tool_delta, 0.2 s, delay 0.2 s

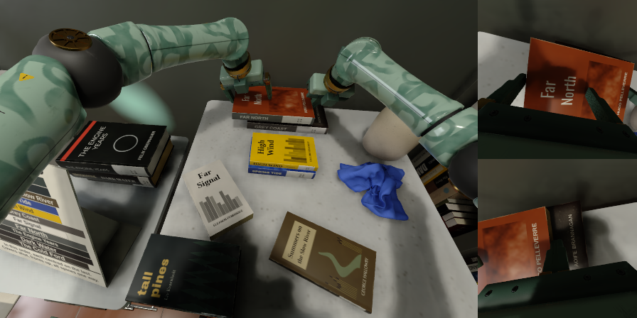R 236 377 522, -8 87 48, 99 11 -2, 0. L 36 362 537, 28 90 32, 96 -24 -17, 110. Base. Head 9 52. Camera 1193, 0 78 62, 100 0 0

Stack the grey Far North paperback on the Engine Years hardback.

R500487499504500499500 L498511500496500500499 B493515519
